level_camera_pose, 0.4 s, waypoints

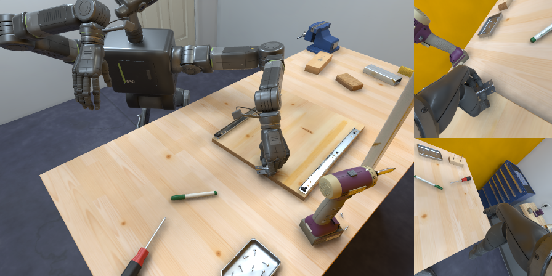R -303 443 685, 0 100 0, -7 0 -100, 96, tips 15 -12 123, 21 106 124, 4 106 125, -13 107 122, -28 104 102. L 194 660 584, 1 100 -3, -18 3 98, 4, tips 17 -33 106, 18 -62 107, 6 -42 69, -10 -41 60, -22 -40 55. Camera 674, 1 67 74, 100 -1 0
R424611421500600500493500400096t500500500i500500500m500500500r500500500l500500500 L548665396501600497482503598004t500500500i500500500m500500500r500500500l500500500

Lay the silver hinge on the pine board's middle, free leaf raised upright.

L548664396501600497482503598006t500501500i500500501m500499505r500500505l500500503
